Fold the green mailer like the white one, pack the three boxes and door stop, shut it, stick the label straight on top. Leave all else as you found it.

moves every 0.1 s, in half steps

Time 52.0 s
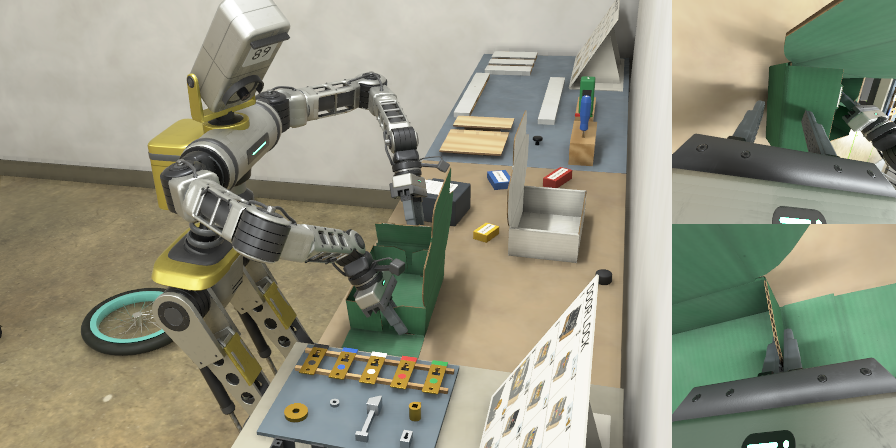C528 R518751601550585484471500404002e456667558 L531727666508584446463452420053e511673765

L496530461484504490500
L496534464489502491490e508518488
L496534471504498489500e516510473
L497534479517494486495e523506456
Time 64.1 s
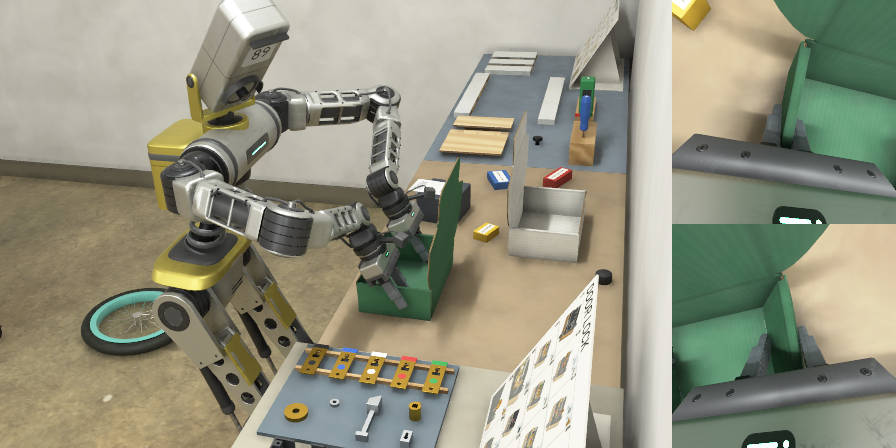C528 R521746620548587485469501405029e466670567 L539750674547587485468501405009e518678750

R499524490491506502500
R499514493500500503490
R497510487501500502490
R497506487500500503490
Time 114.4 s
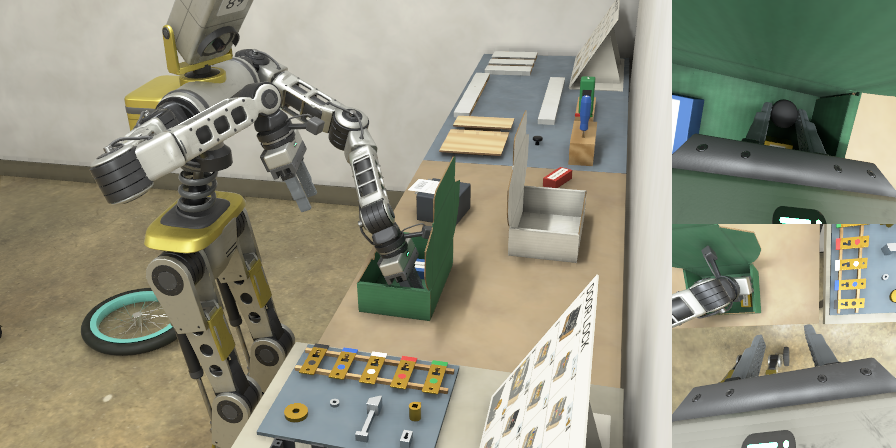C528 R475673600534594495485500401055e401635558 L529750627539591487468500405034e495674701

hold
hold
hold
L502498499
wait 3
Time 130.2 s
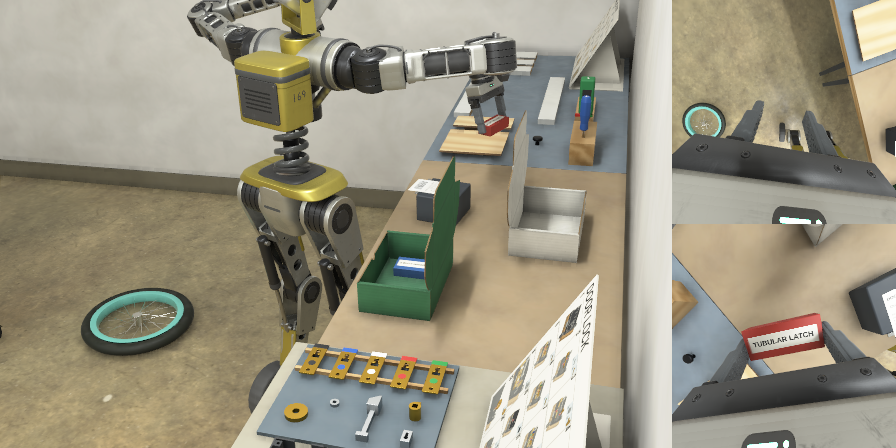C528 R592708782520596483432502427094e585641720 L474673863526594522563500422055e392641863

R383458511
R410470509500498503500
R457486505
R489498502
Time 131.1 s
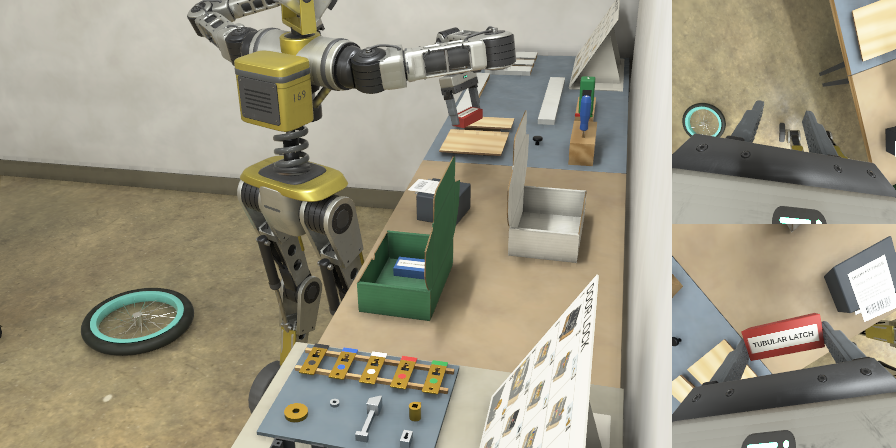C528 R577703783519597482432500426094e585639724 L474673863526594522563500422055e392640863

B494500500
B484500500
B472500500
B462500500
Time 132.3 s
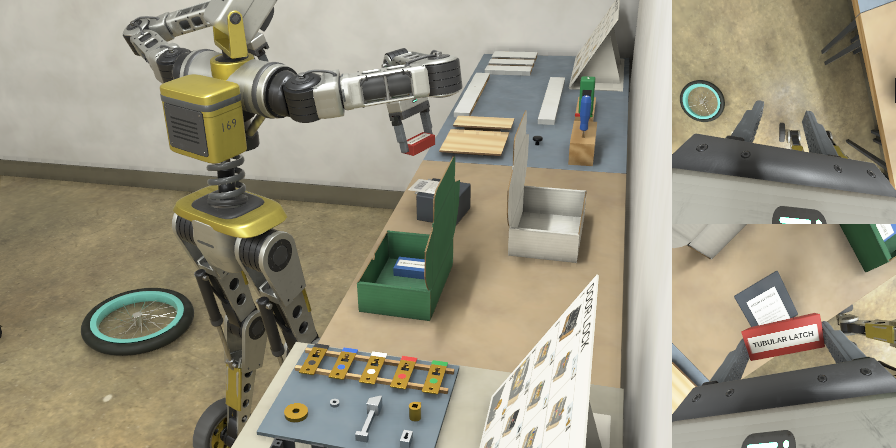C528 R537703736519597483433500426094e547639680 L434672816526594522563500423055e353640818

B449500501
B457500500
B465500500
B475500500
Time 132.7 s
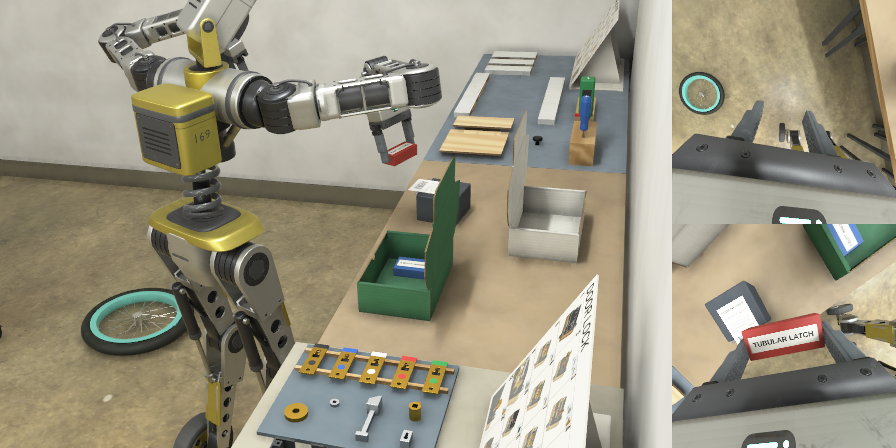C528 R525703723520597483433500426094e534639665 L422672802526594522563500423055e340640803

B487500500
B496500498
B501500493
B501500485
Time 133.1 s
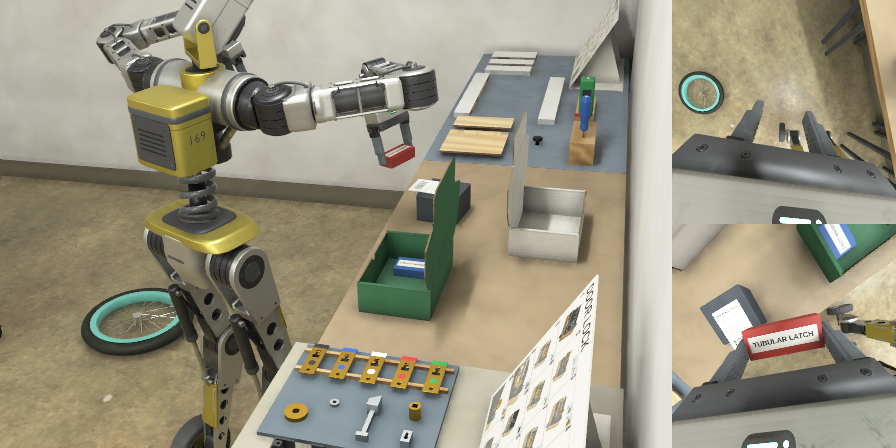C528 R525703720519597482432500427094e532639661 L423673801526594521562500422055e339640801

R500500500 B500500476
B499500467
R500500497 L502500499 B499500459
B500500451
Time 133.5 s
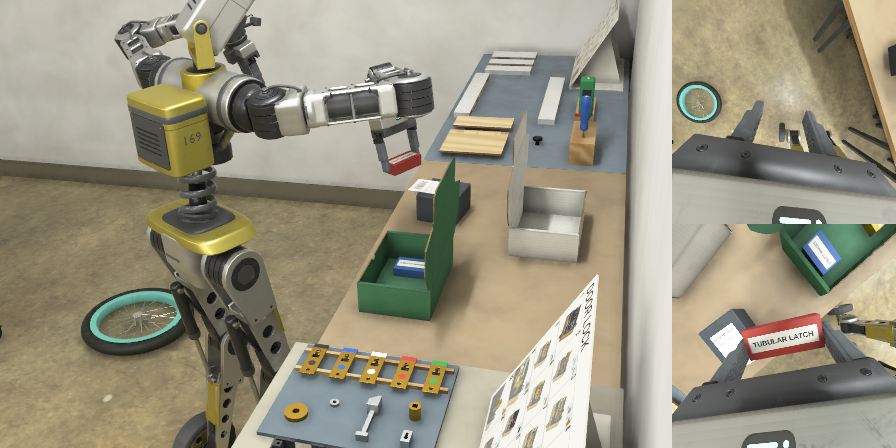C528 R527703707517597480424500435094e529639650 L434673799529594518553500415055e350640807

B500500445
B500500439
B500500434
L502500499 B500500429
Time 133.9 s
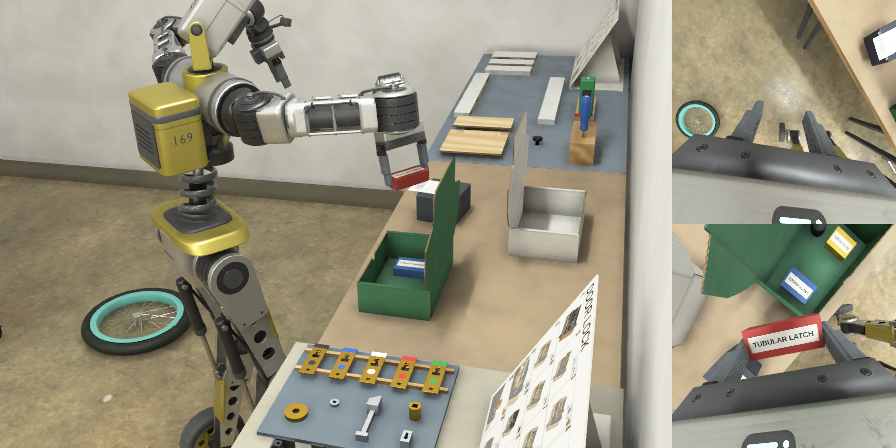C528 R528703687514597478414500448094e519639628 L452673793531594513539500408055e373640816

B500500425
B500500422
B500500420
B500500419
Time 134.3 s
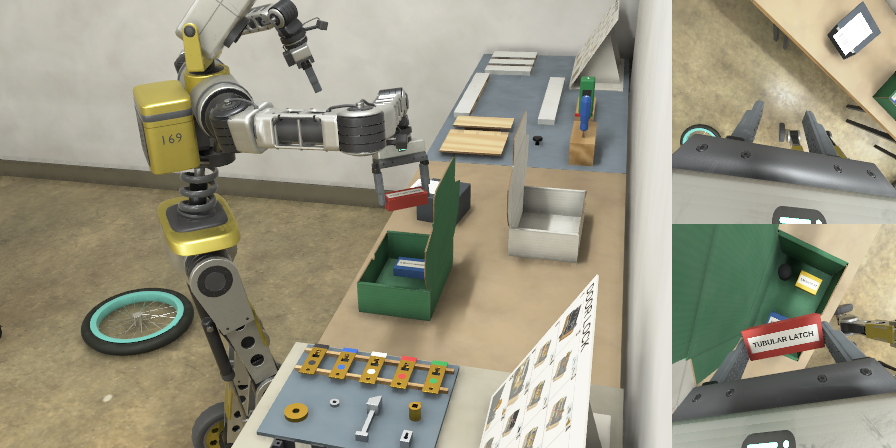C528 R523703655507597475404500473094e501639603 L478673777534594505513500401055e404640821

B500500419
B500500420
B500500422
B500500425
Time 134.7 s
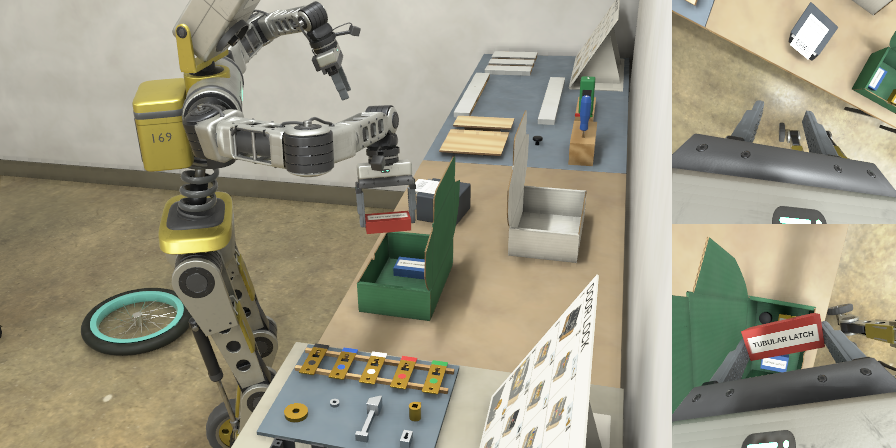C528 R513703631502597474400500494094e477639583 L495673760534594497491500400055e436640818

B500500429
B500500433
B500500438
B500500445
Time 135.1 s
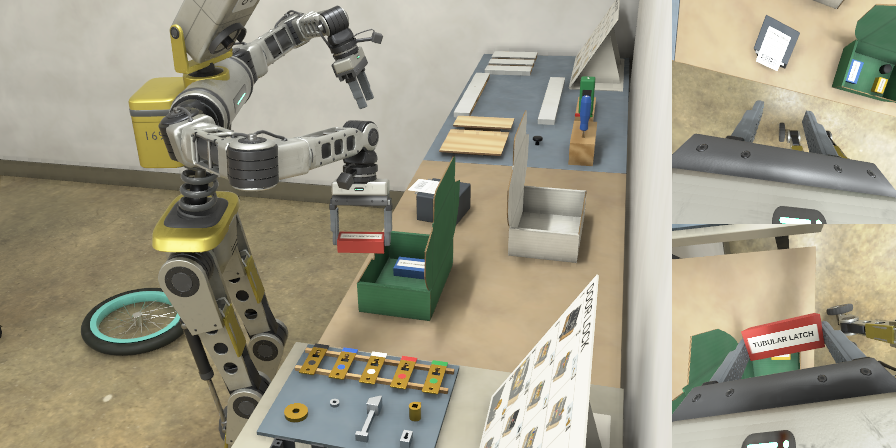C528 R497703609496597474401500517094e454639571 L509673738532594490469500405055e462640809

B500500452
L500500503 B500500459
B500500466
B500500475
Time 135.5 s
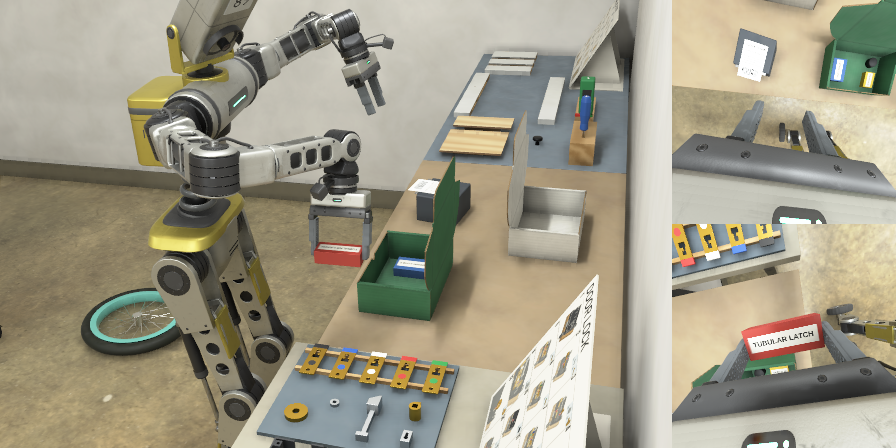C528 R487703599493597475404500529094e438639566 L514673726531594486458500409055e477640801

R501498502 B500500484
R503498503 L500500503 B500500492
hold
R500500500
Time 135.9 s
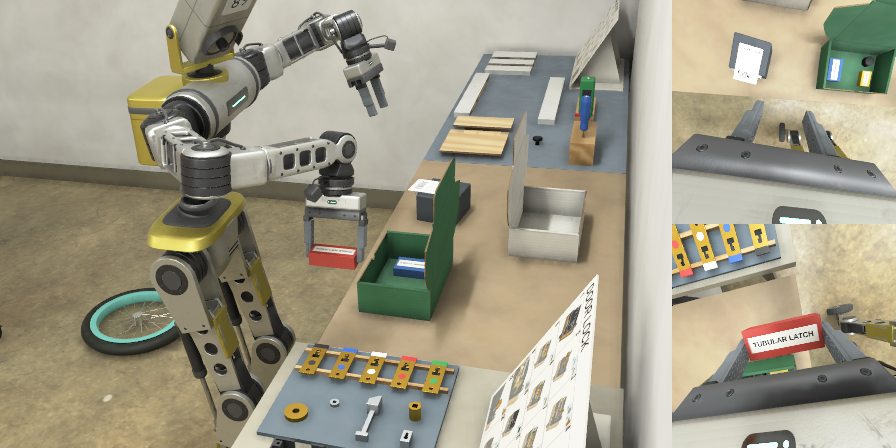C528 R485703597492597475405500531094e434639565 L514673724531594485456500410055e480641799

hold
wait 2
R500504500 L500506500
R500518500e500518500 L500518500e500518500
R500534500e500534500 L500534500e500536500
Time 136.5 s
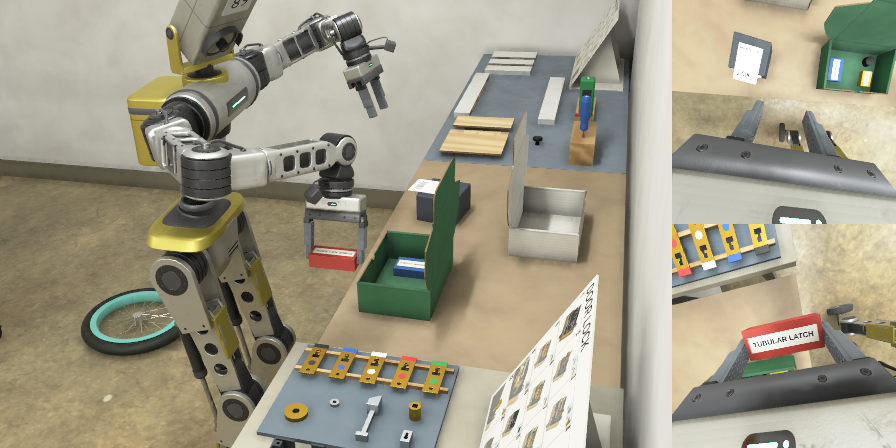C528 R485704597492597475405500531094e434641565 L514674724531594485456500410055e480642800

R500546500e500544500 L500546500e500546500
R501552502e503548500 L500554500e498546501
R500544500e500542500 L500546500e498540501
R500540500e500540500 L500540500e500540500
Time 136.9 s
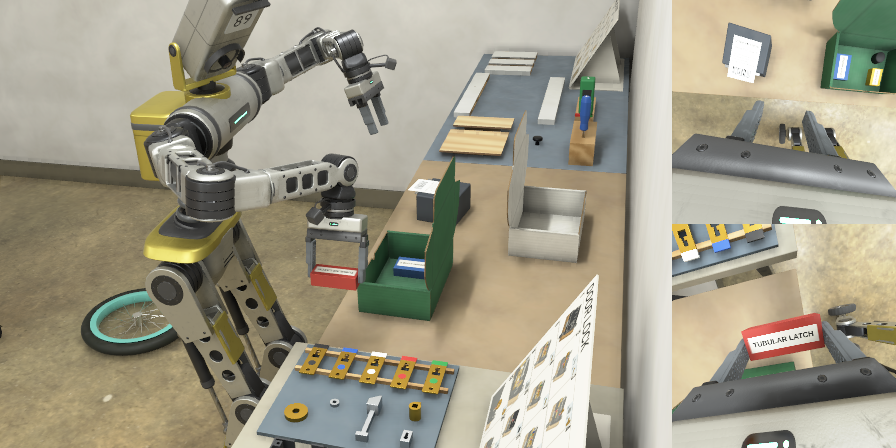C528 R485715597492597475405500531094e435650565 L514684724530594485456500410055e480652800

R500538500e500540500 L500538500e500542500
R500538500e500540500 L500540500e500542500
R500536500e500540500 L500538500e500540500
R500530500e499536498 L500530500e502536499
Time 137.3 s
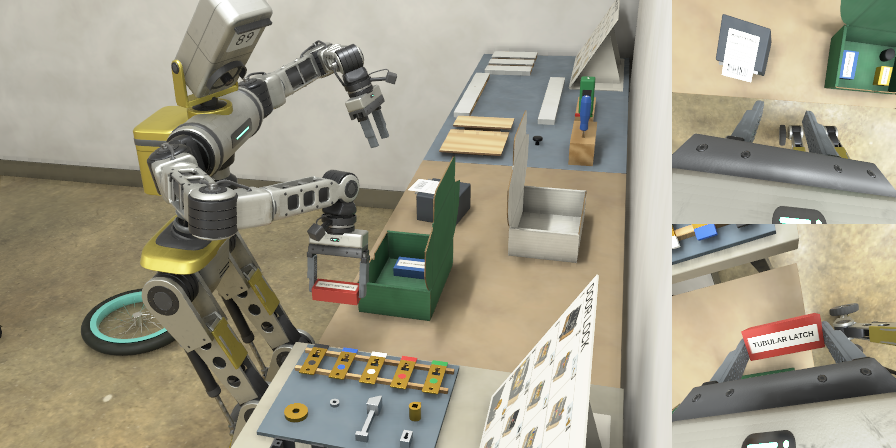C528 R485724597492597475405500531094e435660565 L515694724531594485456500410055e480661800

R500516500e497522500 L500516500e502524499
hold
hold
hold
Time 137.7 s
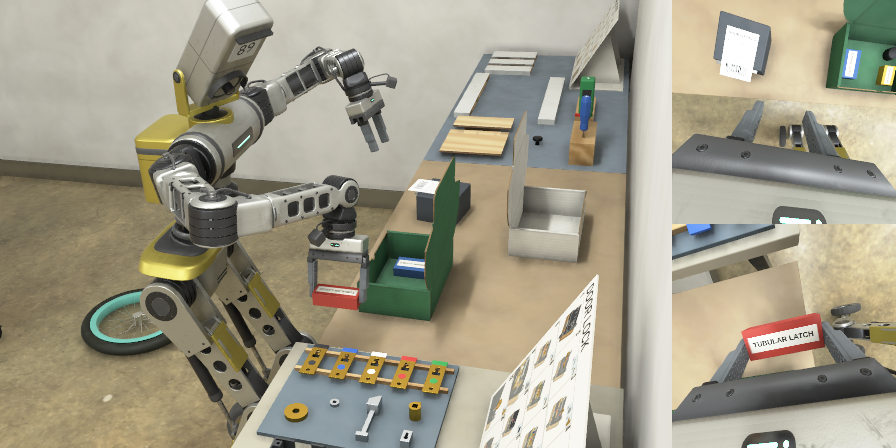C528 R485726597492597475405500531094e434662565 L515696724531594485456500410055e480664799

hold
R534500542
R566500586
R582500604
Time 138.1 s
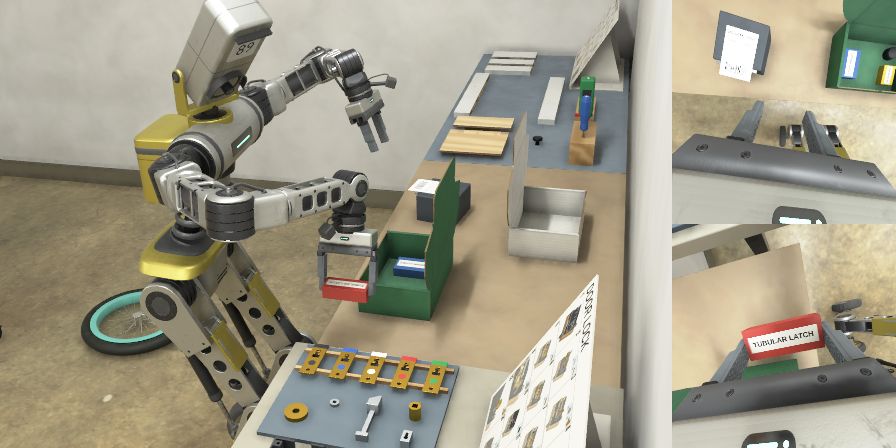C528 R492726606492596475405500531094e445662571 L514696724531594485456500410055e480664799

R580502602500502500500
R579500601
R579500601
R579502601
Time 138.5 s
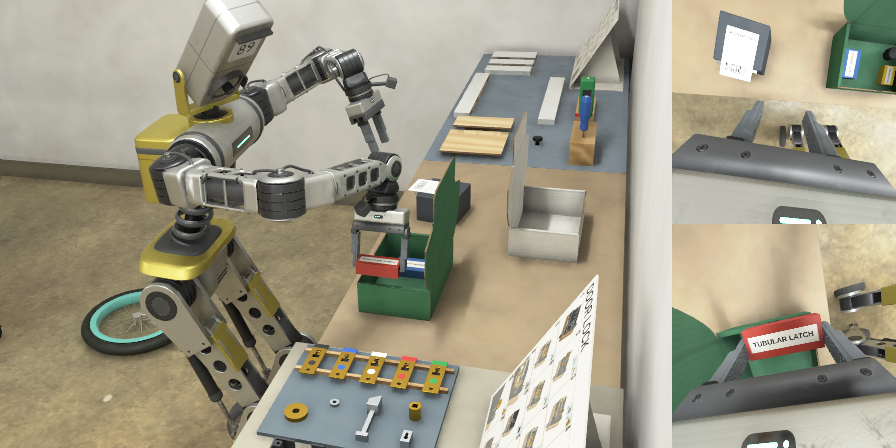C528 R510727628491596475405499532094e465663591 L515696724531594485456500410055e480664799

R575508596
R557532572
R535562544
R517582517
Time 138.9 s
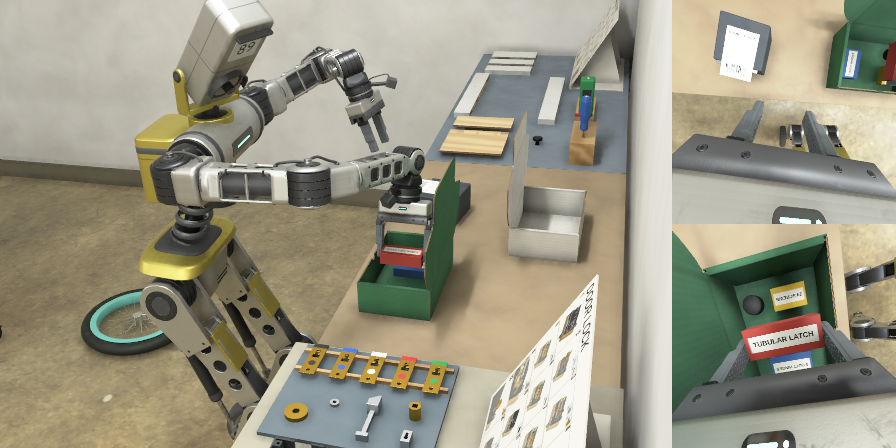C528 R522734645491596475405499532094e475669610 L515696724531594485456500410055e480664799

R505584503
R500570500
R499552498
R502526499
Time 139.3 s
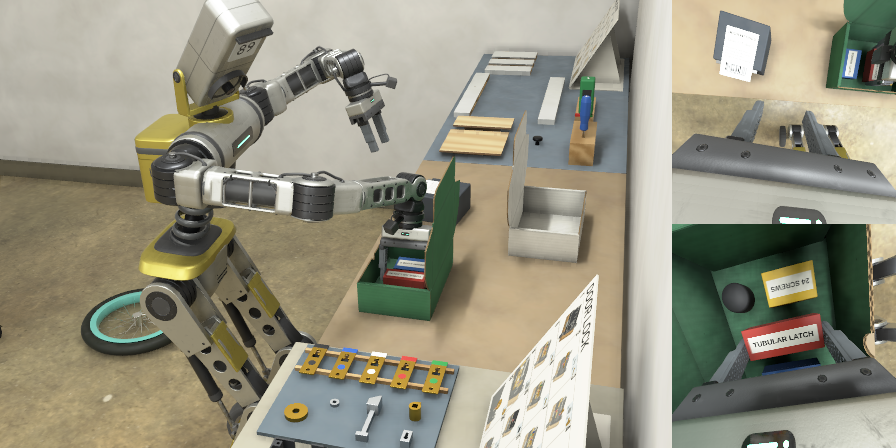C528 R523749645491596475405500532094e476677612 L515696724531594485456500410055e480664799

R500508500
hold
hold
R499500498500502500506 L522498476498468507497
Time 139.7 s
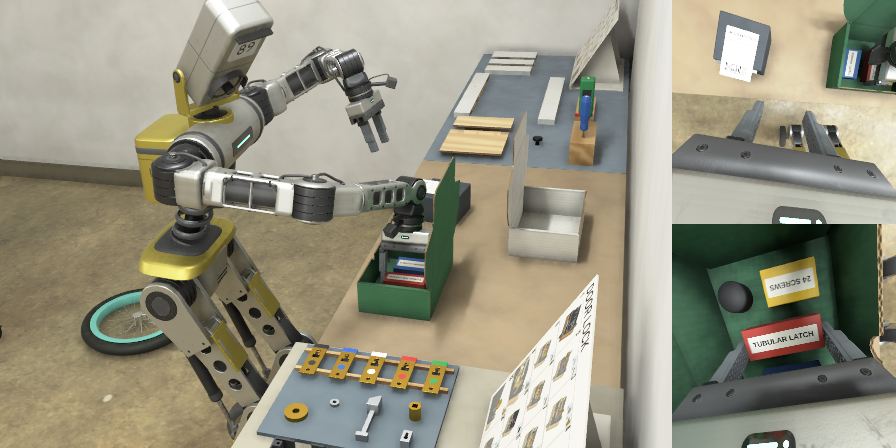C528 R523750645492596475405500532094e476678612 L515696724531594485456500410055e480664799

L542496451496438514497
L550496438496428517497
R502492499 L548496443495426515500
R501454504 L547494444495426515500
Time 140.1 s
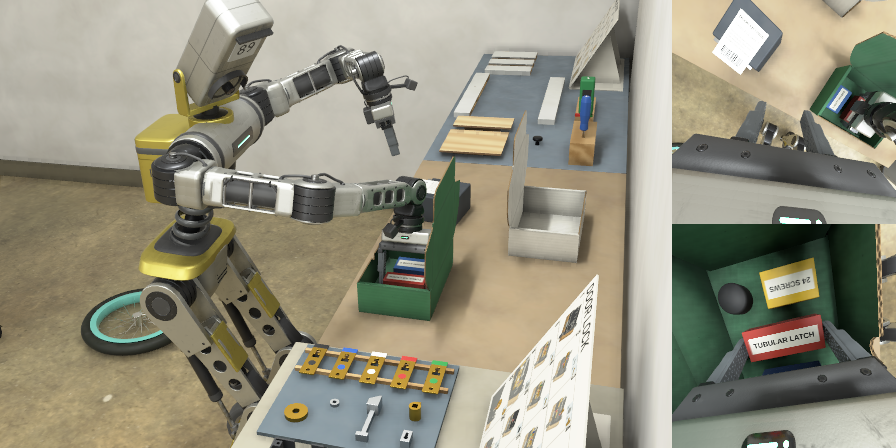C528 R523750645492596475405500533100e476677612 L524695713524597496505495400049e496660783

R501416504503500500497 L547494441495426515497
R494400500 L548494440495426515497
R485400489503500500497e489438472 L548494440495426515497
R468414469507500499500e476444444 L546496439493426514500
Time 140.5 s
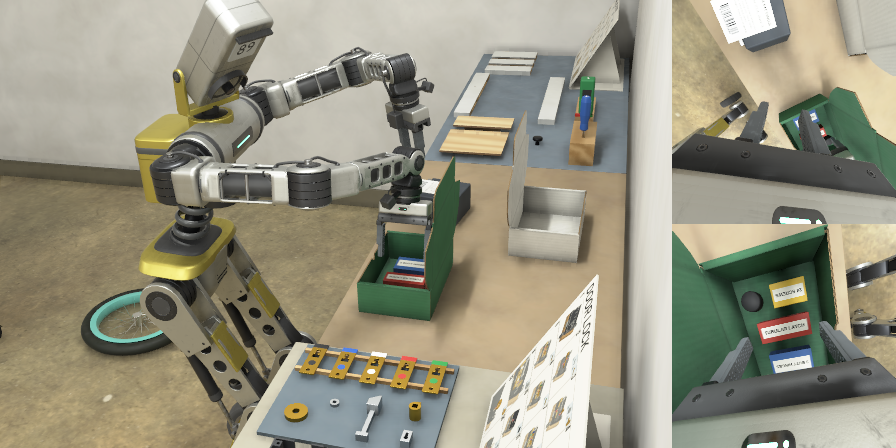C528 R522732645492597476405500532094e474666608 L534694701513599503553495415043e505657763

R452428451511500498497e459462416 L547496438493426514497
R454436437514500498500e450474411 L549494437495426515500
R467436431514500498497e446474422 L544494441493432514500
R488436425513500500500 L528498465497458508500
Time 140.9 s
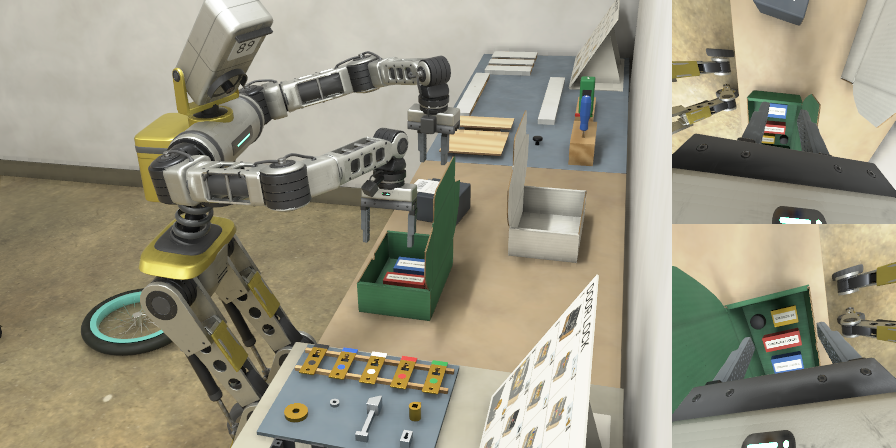C528 R512714632494599486405499532088e464658589 L545693686498600502592503462040e508655744

R507436423511500498497 L509498489498484501500
R519440421511500498500 L501498502
R523440419511500498497
R524442418511502498500
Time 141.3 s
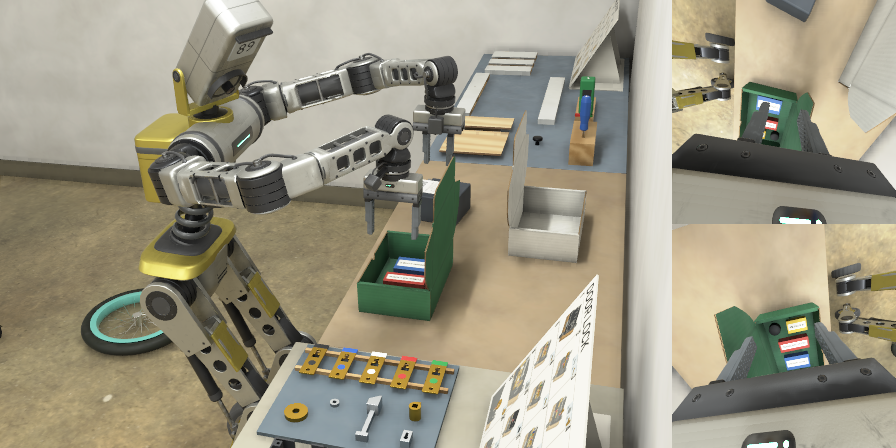C528 R515700615496600495405498532082e456655581 L546693685497600501595503469040e508655742

R524446424511502498497
R513466454507500499500
R504488486502500499497
hold
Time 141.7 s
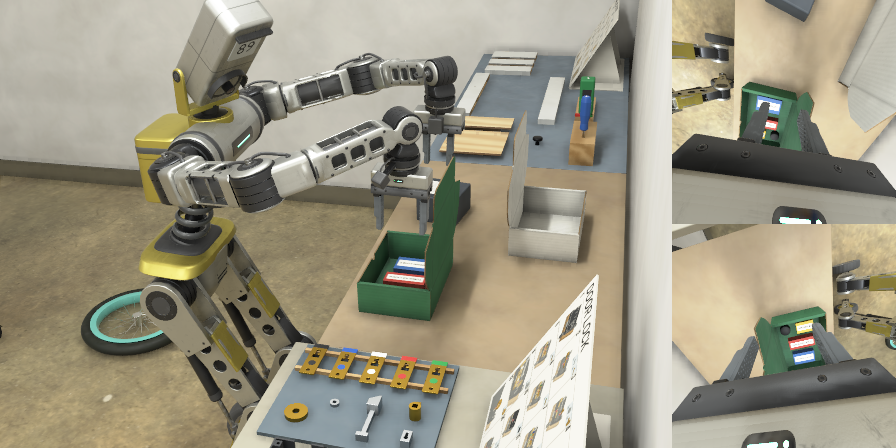C528 R518693604497600502405496532076e454653580 L546693685497600501595503468040e508655742

R501502502499500498497
hold
R500500500500500500497
hold
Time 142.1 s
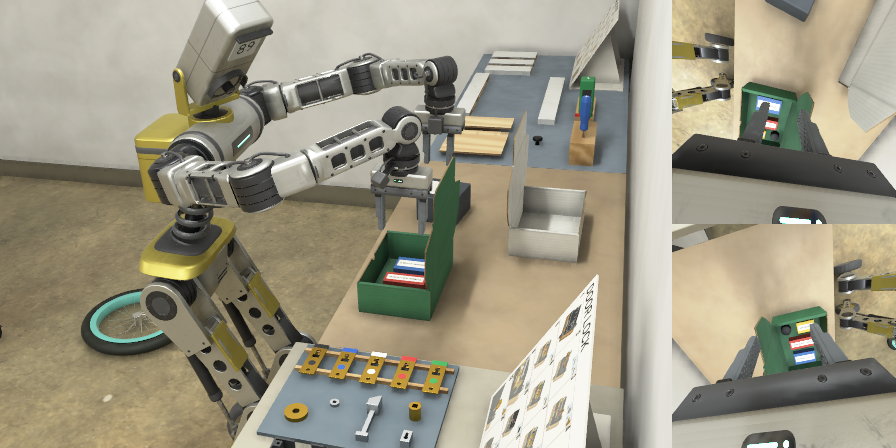C528 R519693604498600501405497532070e453653580 L546693685497600501595503468040e508655742

R500500500500500500497
R508502501498500501469 L506502495
R531508502 L524506479
R552514502 L541512465500502500500
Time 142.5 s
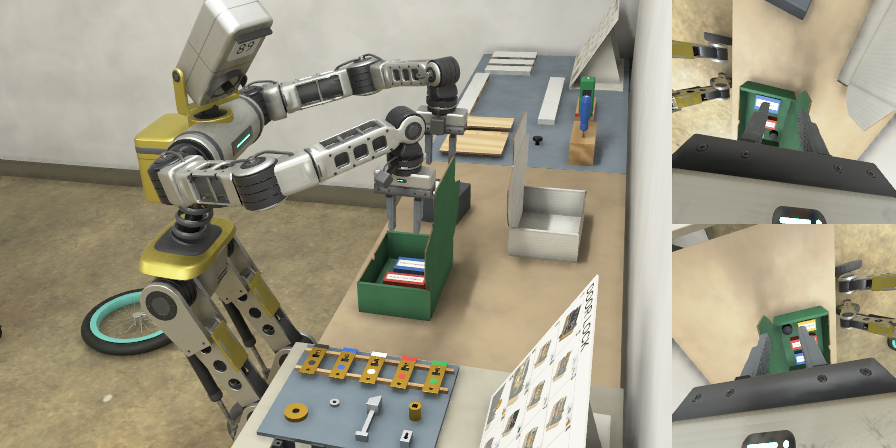C528 R521693604497600500405497532039e456653582 L548693683497600501595503468040e508655739

R562516502 L548516458
R555512503 L542514463
R530506504 L523506480
hold
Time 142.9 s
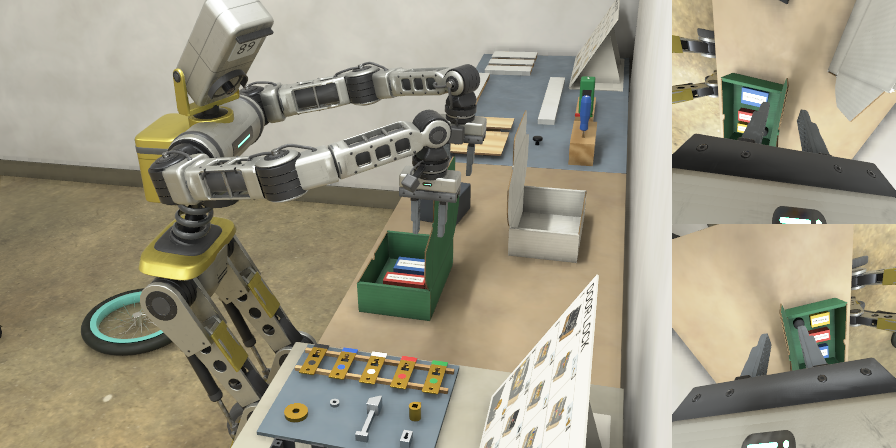C528 R532696605497600501405497532039e464654592 L556696676497600501594504467040e507656724

hold
hold
hold
hold
R502498499
